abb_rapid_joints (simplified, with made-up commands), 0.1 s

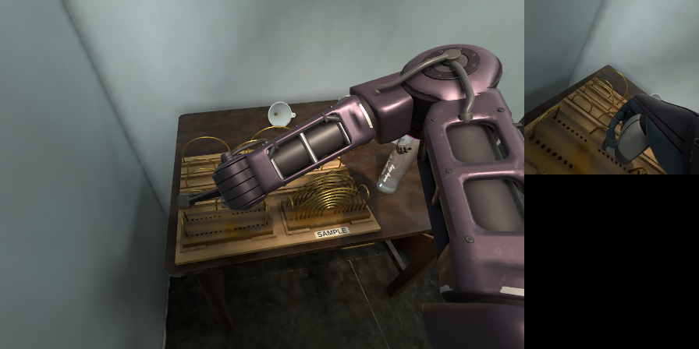R joints 107 26 -116 126 47 -72 116, 467 -3 835, 8 12 -99, 100 -3 8, 0, tips 15 33 89, 16 44 91, 6 38 53, -8 35 47, -18 36 43. Torso joints 522. Base. Head -12 46. Camera 130 -16 1244, 68 -14 -72, -20 -98 0
MoveAbsJ [107.1,26.4,-116.1,125.8,47.2,-71.6,115.9], v10, fine, tool0;
g_MoveTo 0.0;
Set_thumb [14.7,32.9,89.4];
Set_index [16.0,43.6,90.8];
Set_middle [5.7,37.8,53.0];
Set_ring [-8.5,35.2,47.2];
Set_little [-18.3,35.5,42.9];
Set_torso [521.6];
Set_base [0.0,0.0,0.0];
Set_head [-11.6,45.7];

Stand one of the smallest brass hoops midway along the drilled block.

MoveAbsJ [106.8,25.1,-118.5,125.3,45.3,-70.5,118.1], v100, fine, tool0;
g_MoveTo 0.5;
Set_thumb [16.4,42.7,83.7];
Set_index [17.8,34.7,84.6];
Set_middle [5.7,37.3,53.6];
Set_ring [-8.6,35.3,47.1];
Set_little [-18.1,35.5,42.8];
Set_head [-11.5,45.6];
